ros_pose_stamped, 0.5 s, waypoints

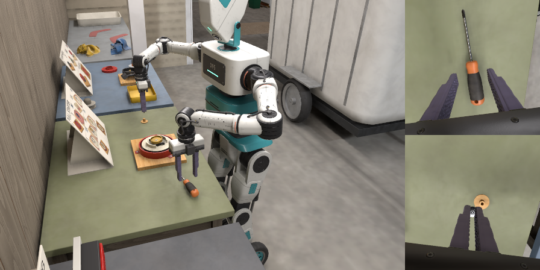R 390 -314 950, 1 0 -100, -20 -98 0, 9. L 420 290 919, 0 0 -100, -100 4 0, 56. Base. Camera 885 1314 1745, -40 -77 -50, -89 46 0
right_pose: {position: {x: 0.3897, y: -0.3140, z: 0.9503}, orientation: {x: -0.995, y: 0.100, z: -0.003, w: 0.002}}
right_gripper: {position: 0.0092}
left_pose: {position: {x: 0.4205, y: 0.2896, z: 0.9186}, orientation: {x: -0.692, y: 0.722, z: -0.001, w: 0.000}}
left_gripper: {position: 0.0559}
base: {forward: 0.0000, left: 0.0000, turn_left: 0.000}

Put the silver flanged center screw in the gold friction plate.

right_pose: {position: {x: 0.4173, y: -0.1394, z: 0.9876}, orientation: {x: -0.985, y: -0.173, z: 0.000, w: 0.002}}
right_gripper: {position: 0.0000}
left_pose: {position: {x: 0.4207, y: 0.2897, z: 0.9183}, orientation: {x: -0.692, y: 0.722, z: -0.001, w: 0.000}}
base: {forward: -0.0002, left: 0.0000, turn_left: 0.000}
